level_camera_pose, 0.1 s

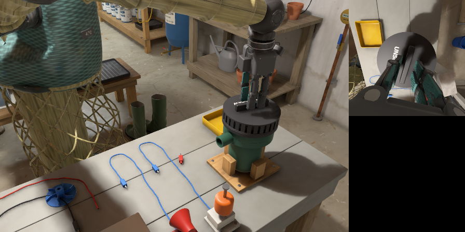R 208 420 678, 1 100 0, 24 0 -97, 32. Camera 688, -1 57 82, 100 3 0
R552605419501600500524500403032

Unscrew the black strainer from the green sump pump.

R552601420501600500507500400032
